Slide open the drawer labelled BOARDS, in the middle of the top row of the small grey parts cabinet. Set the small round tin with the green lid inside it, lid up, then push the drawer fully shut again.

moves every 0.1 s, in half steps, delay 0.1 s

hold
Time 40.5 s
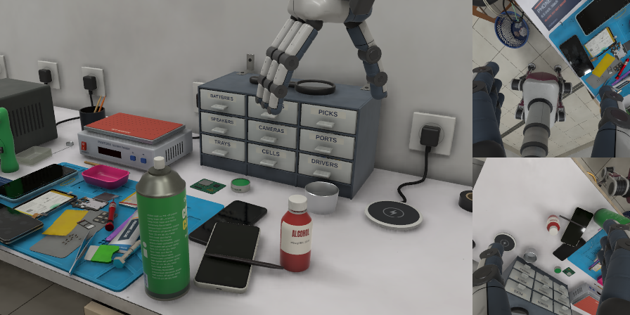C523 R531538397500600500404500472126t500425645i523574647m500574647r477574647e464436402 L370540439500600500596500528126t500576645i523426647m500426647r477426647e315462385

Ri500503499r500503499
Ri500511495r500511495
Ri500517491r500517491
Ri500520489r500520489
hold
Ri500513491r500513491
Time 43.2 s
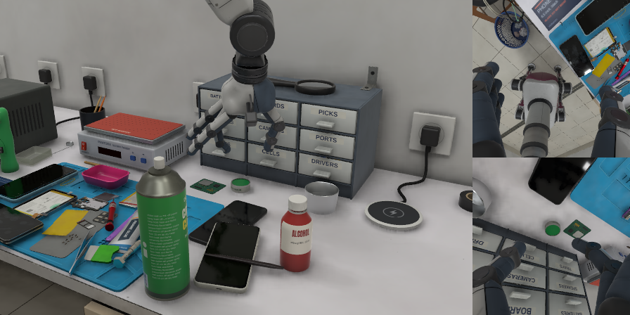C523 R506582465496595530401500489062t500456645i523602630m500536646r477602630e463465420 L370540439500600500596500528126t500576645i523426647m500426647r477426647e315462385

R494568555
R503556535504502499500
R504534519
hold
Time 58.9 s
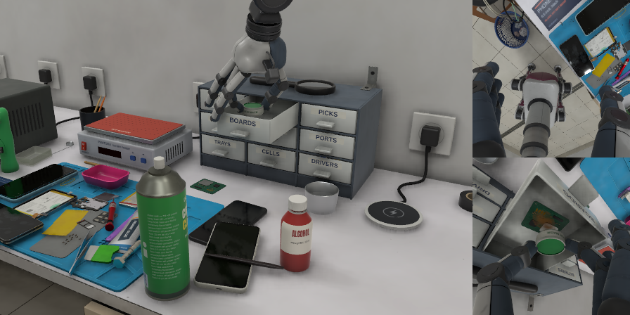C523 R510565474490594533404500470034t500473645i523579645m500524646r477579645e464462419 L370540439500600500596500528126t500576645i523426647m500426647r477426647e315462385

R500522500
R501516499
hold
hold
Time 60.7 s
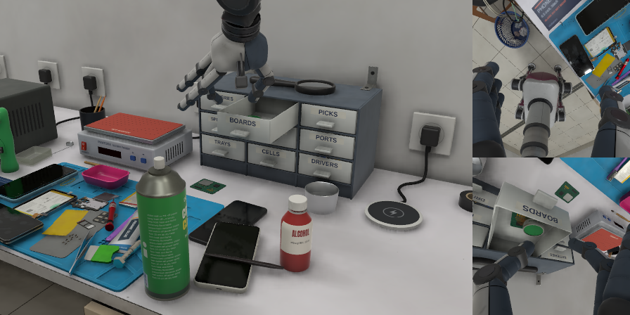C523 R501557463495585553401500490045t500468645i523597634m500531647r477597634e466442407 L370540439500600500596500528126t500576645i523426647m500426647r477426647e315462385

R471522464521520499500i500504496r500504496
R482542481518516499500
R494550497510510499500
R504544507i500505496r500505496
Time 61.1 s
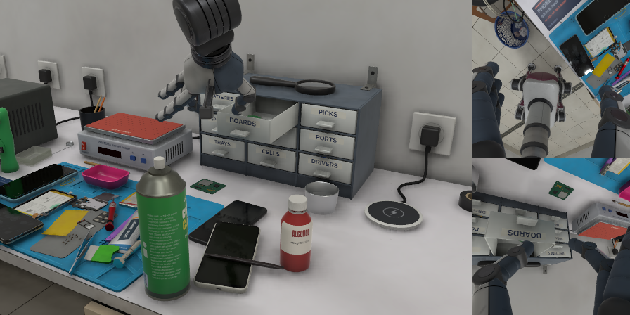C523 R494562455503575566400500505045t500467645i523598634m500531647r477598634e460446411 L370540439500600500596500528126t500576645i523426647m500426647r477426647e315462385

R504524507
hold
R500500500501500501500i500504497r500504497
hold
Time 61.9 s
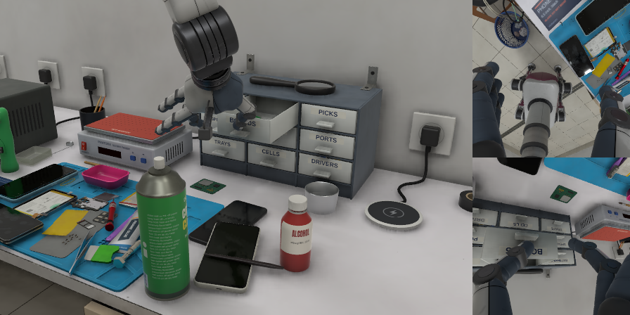C523 R496567457504574567400500506045t500467645i523603629m500531647r477603629e461452414 L370540439500600500596500528126t500576645i523426647m500426647r477426647e315462385

R536500568
R539500573
R537500569500500500500
R533500562
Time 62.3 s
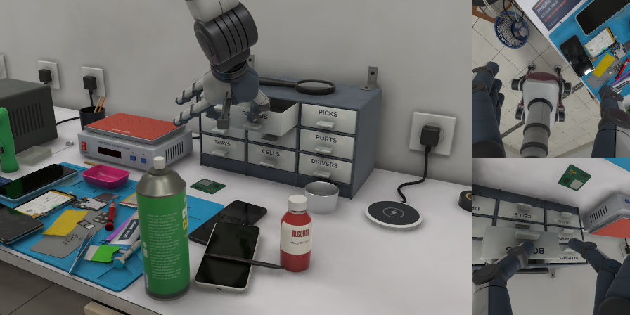C523 R503568469504574567400500507045t500468644i523603629m500531647r477603629e467454414 L370540439500600500596500528126t500576645i523426647m500426647r477426647e315462385

R529500555t500498501
R523500542
R517500530e524510497
R511500520t500497501
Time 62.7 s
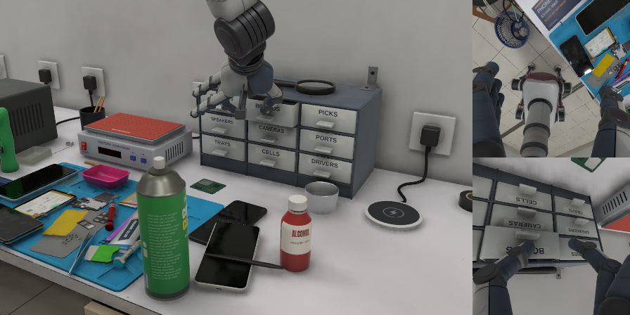C523 R509567481504574567400500507044t500469645i523603629m500531647r477603629e473458414 L370540439500600500596500528126t500576645i523426647m500426647r477426647e315462385

R507500513
R504500507t500496501
R503500506
hold
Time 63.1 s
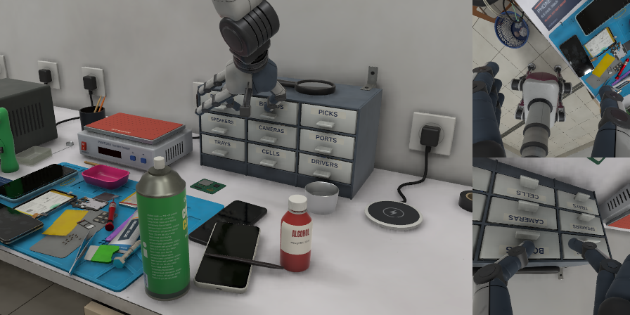C523 R511567484504574567400500507044t500468645i523603629m500531647r477603629e475459414 L370540439500600500596500528126t500576645i523426647m500426647r477426647e315462385

R503502503
R503502503
R504502504
Rt500496501
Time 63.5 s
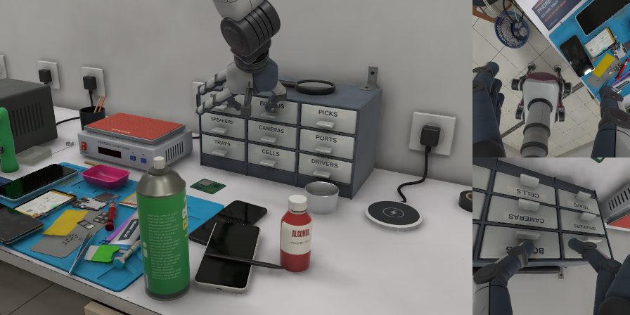C523 R511567484504574567400500507045t500468645i523603629m500531647r477603629e476459414 L370540439500600500596500528126t500576645i523426647m500426647r477426647e315462385

R503500506500500500500
Rt500494501
hold
hold
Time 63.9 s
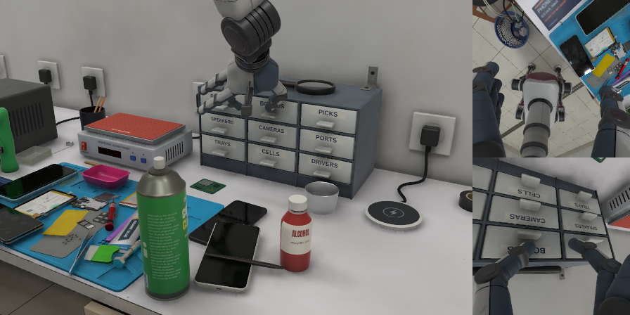C523 R511567484505574567400500508043t500470645i523603629m500531647r477603629e476459414 L370540438500600500596500528126t500576645i523426647m500426647r477426647e315462385

R489492485t500485500m500507500
R477480464t500474499m500516500
R468464440t500479499m500517500
R461450429t500490499
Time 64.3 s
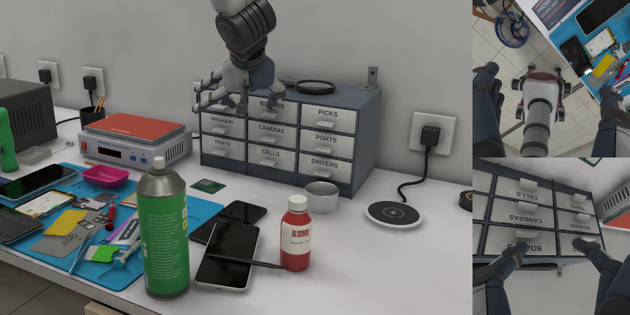C523 R508565480505574567400500507067t500455645i523603629m500539647r477603629e473456413 L370540439500600500596500528126t500576645i523426647m500426647r477426647e315462385

R461444429t500499500
R464444435
R473454448
R481468463
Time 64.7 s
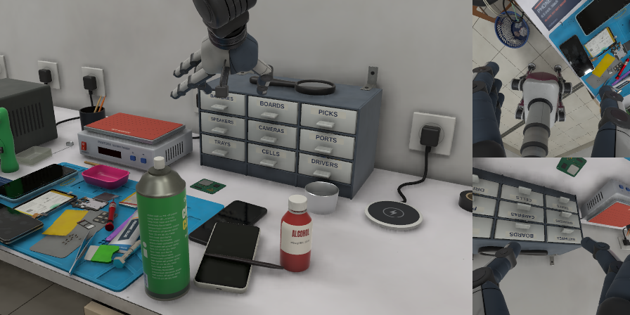C523 R501553466505574567400500507081t500449645i523603629m500548647r477603629e465442407 L370540439500600500596500528126t500576645i523426647m500426647r477426647e315462385

R489484480
hold
hold
hold
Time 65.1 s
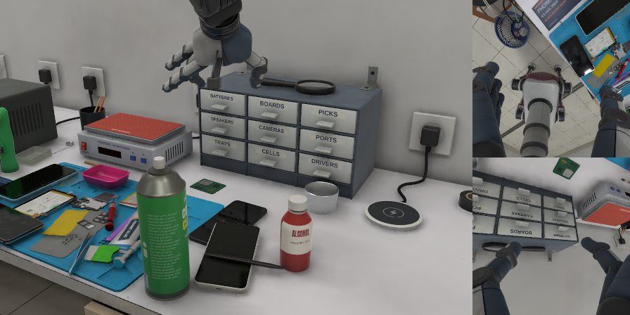C523 R499550462505574567400500507080t500450645i523603629m500548647r477603629e462437404 L370540439500600500596500528126t500576645i523426647m500426647r477426647e315462385

hold
hold
hold
hold
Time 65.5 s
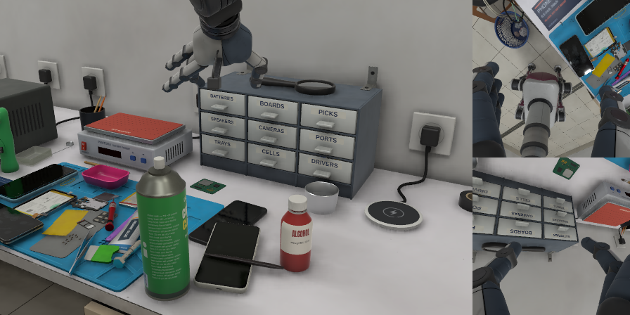C523 R499550462505574567400500507080t500450645i523603629m500548647r477603629e462437404 L370540439500600500596500528126t500576645i523426647m500426647r477426647e315462385

hold
hold
hold
hold
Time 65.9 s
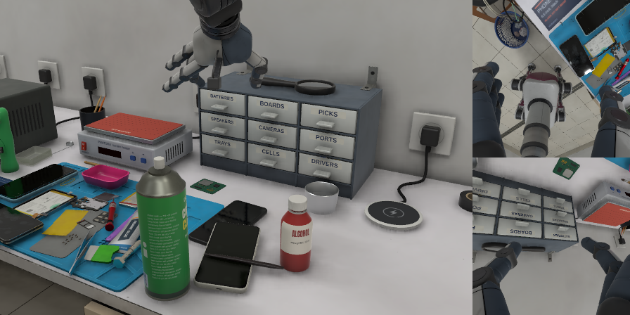C523 R499550462505574567400500507080t500450645i523603629m500548647r477603629e462437404 L370540439500600500596500528126t500576645i523426647m500426647r477426647e315462385

done
